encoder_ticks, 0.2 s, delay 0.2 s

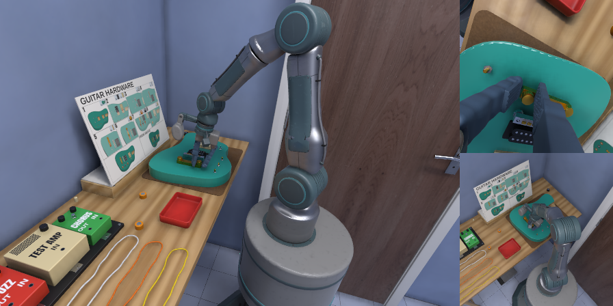R joints 19 7 131 11 33 47, 425 -109 71, 18 5 -98, 95 26 18, 24. Torso joints 98. Base. Camera 58 655 575, 26 -84 -47, -94 -34 9
2264,2130,3539,2170,2428,2581,24,98,0,0,2048

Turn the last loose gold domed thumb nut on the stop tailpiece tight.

2283,2154,3506,2175,2439,2560,24,98,0,0,2048
